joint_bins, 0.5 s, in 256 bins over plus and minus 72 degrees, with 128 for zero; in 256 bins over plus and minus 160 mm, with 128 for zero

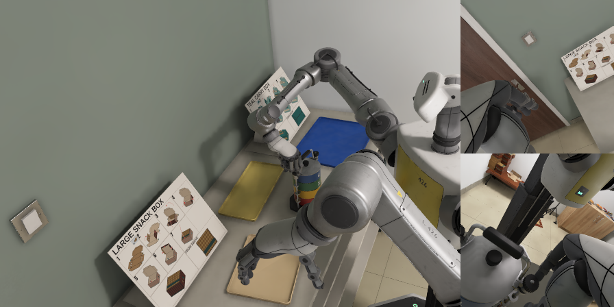R joints 58 104 -60 124 139 -82 -98, 368 -410 1001, -1 0 -100, -60 80 0, 20, tips 15 27 134, 16 79 136, 7 47 80, -11 44 71. L joints 95 76 -38 90 102 -99 14, 603 350 1393, 0 -1 -100, -87 50 0, 104, tips 9 10 133, 25 -112 135, 6 -113 135, -11 -113 131. Torso joints 703. Base. Camera 702 828 1995, -8 -82 -56, -97 20 -15

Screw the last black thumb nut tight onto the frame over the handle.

127 131 129 138 129 134 132 16 128 128 128 128 129 128 128 128 128 128 128 128 128 128 128 128 128 128 128 255 128 128 128 128 128 128 128 128 128 128 128 128 128 128 128 128
